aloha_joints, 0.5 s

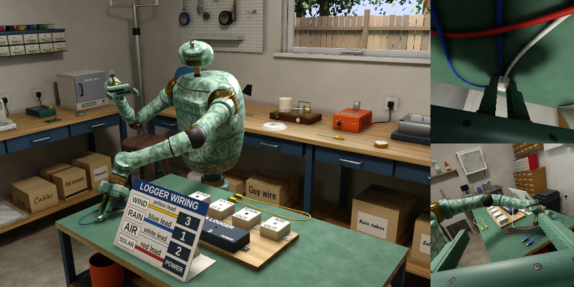R joints 46 35 -6 123 -93 84 -45, 404 -113 1243, 7 99 -9, 100 -7 -6, 110. L joints 83 37 -95 65 -152 64 -125, 698 355 900, 58 28 -77, -43 90 0, 15. Torso joints 334. Base. Camera 1064 1761 1603, -50 -81 -30, -85 53 -3
[1.450, 0.644, -1.661, 1.129, -2.647, 1.116, -2.176, 0.14, 0.797, 0.607, -0.104, 2.146, -1.615, 1.465, -0.778, 1.00, 0.334, 0.000, 0.000, 0.000]

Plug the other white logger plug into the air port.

[1.508, 0.669, -1.666, 1.178, -2.626, 1.171, -2.213, 0.00, 0.797, 0.607, -0.104, 2.146, -1.615, 1.465, -0.778, 1.00, 0.334, 0.000, 0.000, 0.000]
